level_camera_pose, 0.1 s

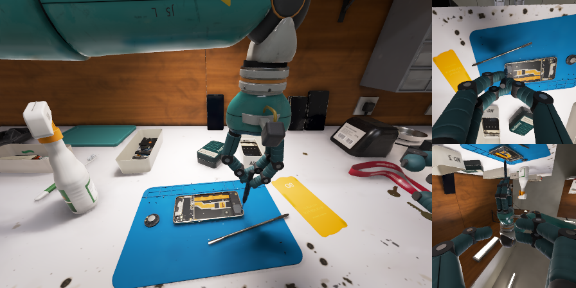R 220 115 142, -87 0 49, -49 1 -87, 33, tips 0 -26 130, 12 25 131, -12 24 131. L 60 186 224, 0 100 2, -100 0 7, 0, tips 0 9 145, 12 -7 147, -12 3 143. Base. Head -1 29. Camera 1047, 0 48 88, 100 0 0
R555529285413500549451501413033t500500500i500500500m500500500 L515546306500600502400500507000t500500500i500500500m500500500 B500500500 E500500

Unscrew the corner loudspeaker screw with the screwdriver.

R555529286413500549451501413034 L515545306500600502402500518000t500488494i500517492m500502499 E500499
